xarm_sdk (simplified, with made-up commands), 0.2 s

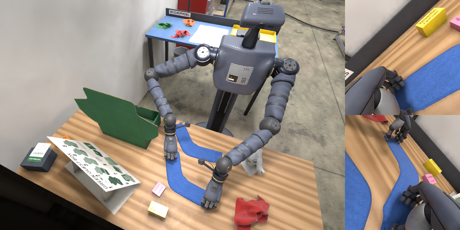R 526 -256 19, 0 0 -100, 92 38 0, 50, tips 15 14 124, 21 79 125, 4 80 125, -12 80 122, -28 82 109. L 710 -20 19, 0 0 -100, -99 15 0, 50, tips 15 -14 124, 21 -79 125, 4 -79 125, -12 -80 122, -28 -82 109. Base. Camera 1003 -134 962, -62 -18 -76, -30 95 2
right.set_servo_cartesian([526.0, -256.1, 18.6, -179.9, 0.2, 112.4])
right.set_gripper_position(443)
right.move_thumb(14.6, 14.3, 124.0)
right.move_index(21.0, 79.1, 125.2)
right.move_middle(4.1, 79.5, 125.2)
right.move_ring(-12.4, 80.2, 121.7)
right.move_little(-27.7, 81.8, 109.2)
left.set_servo_cartesian([709.5, -19.8, 19.3, -179.8, 0.1, -98.6])
left.set_gripper_position(443)
left.move_thumb(15.1, -14.4, 124.1)
left.move_index(21.0, -79.3, 125.5)
left.move_middle(4.1, -79.5, 125.2)
left.move_ring(-12.4, -80.1, 121.6)
left.move_little(-27.7, -81.9, 109.2)
base.move(0.0, 0.0, 0.0)

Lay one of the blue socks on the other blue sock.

right.set_servo_cartesian([526.2, -256.3, 16.8, -179.9, 0.2, 112.4])
right.set_gripper_position(441)
right.move_thumb(14.7, 14.2, 124.0)
right.move_index(21.0, 79.1, 125.1)
right.move_middle(4.1, 79.4, 124.8)
right.move_ring(-12.5, 80.0, 121.7)
right.move_little(-27.3, 82.4, 109.1)
left.set_servo_cartesian([709.1, -19.9, 17.6, -179.8, 0.1, -98.6])
left.set_gripper_position(441)
left.move_thumb(15.2, -14.1, 124.1)
left.move_index(20.9, -78.9, 125.6)
left.move_middle(4.1, -79.9, 125.4)
left.move_ring(-12.4, -80.2, 121.6)
left.move_little(-27.3, -82.4, 109.1)
